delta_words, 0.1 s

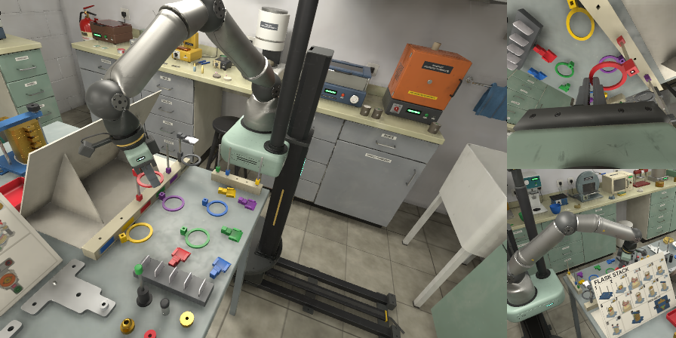R -189 449 523, 30 95 9, -52 8 85, 5. Base. Camera 591, 8 58 81, 99 -14 0

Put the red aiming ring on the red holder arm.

R down 25 near 2 tipaway 1 close 5 B500500500
